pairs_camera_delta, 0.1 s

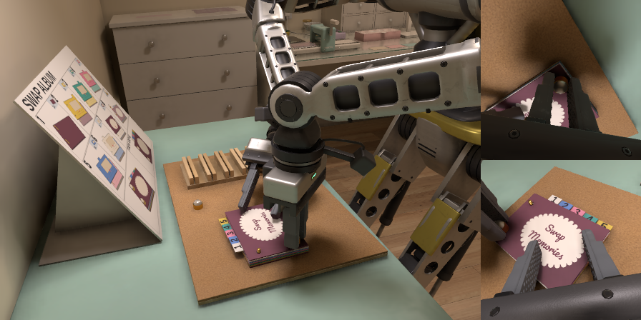R 33 79 642, -35 84 -43, -90 -16 41, 48. L 81 111 568, 5 89 45, -51 41 -76, 17. Base. Camera 404, -5 -89 -45

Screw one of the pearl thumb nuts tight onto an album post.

R: position x=+3 y=+10 z=+7 rotation rx=+1.5 ry=+0.2 rz=-0.9 | L: position x=-1 y=+2 z=+0 rotation rx=+1.4 ry=+25.4 rz=+12.9 grip=-17 | base forward=+0 left=+0 turn_left=+0.0
